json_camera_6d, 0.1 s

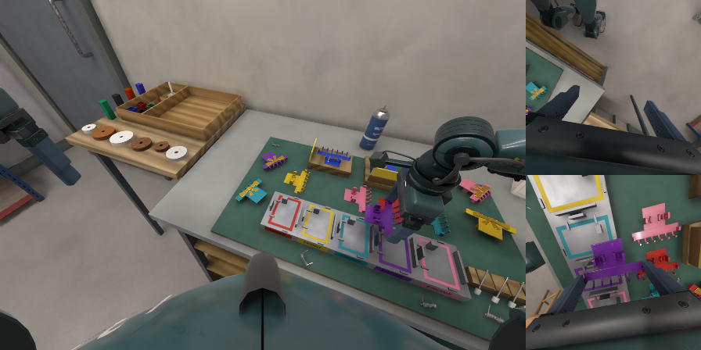R 291 93 440, 1 66 75, 37 -70 61, 99. L -343 1 287, 0 70 72, -100 0 0, 110. Base. Head 0 46. Camera 1311, 0 -70 -72
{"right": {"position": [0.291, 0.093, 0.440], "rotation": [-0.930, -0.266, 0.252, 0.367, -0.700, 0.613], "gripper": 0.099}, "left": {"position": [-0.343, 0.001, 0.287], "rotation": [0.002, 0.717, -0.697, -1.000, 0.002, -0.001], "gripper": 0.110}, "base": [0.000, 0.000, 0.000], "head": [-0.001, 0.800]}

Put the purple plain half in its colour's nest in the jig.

{"right": {"position": [0.312, 0.121, 0.414], "rotation": [-0.930, -0.266, 0.252, 0.367, -0.700, 0.613], "gripper": 0.092}, "left": {"position": [-0.343, 0.001, 0.287], "rotation": [0.002, 0.717, -0.697, -1.000, 0.001, -0.001], "gripper": 0.110}, "base": [0.000, 0.000, 0.000], "head": [0.000, 0.800]}
